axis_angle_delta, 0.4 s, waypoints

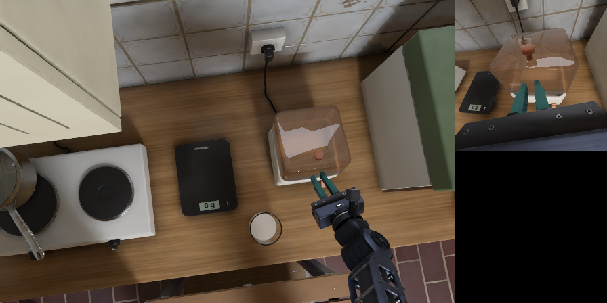R 212 561 205, -17 76 -63, 98 22 0, 14. Camera -19 532 1156, 1 14 -99, 99 -14 -1

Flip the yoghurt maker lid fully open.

position: 0.0 6.3 6.7; rotation: -0.97 -0.25 -0.01 3.3; gripper: 1.4
